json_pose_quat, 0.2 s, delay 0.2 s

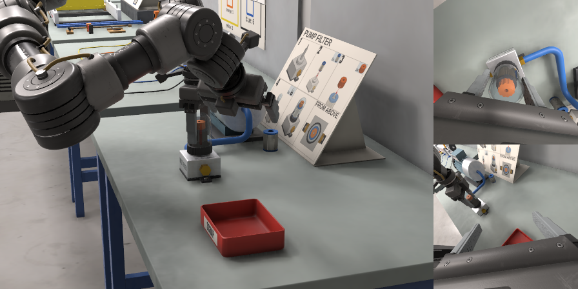R 480 -399 233, 41 67 -63, 82 -57 -7, 110. L 453 -100 99, 0 0 -100, 56 83 0, 66. Base. Camera 138 -1658 596, 21 93 -31, 97 -23 -1
{"right": {"position": [0.480, -0.399, 0.233], "rotation": [0.229, -0.806, -0.404, -0.367], "gripper": 0.110}, "left": {"position": [0.453, -0.100, 0.099], "rotation": [0.002, -0.293, -0.956, 0.002], "gripper": 0.066}, "base": [0.000, 0.000, 0.000]}

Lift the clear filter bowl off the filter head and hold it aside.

{"left": {"position": [0.454, -0.100, 0.099], "rotation": [0.002, -0.665, -0.747, 0.001]}}
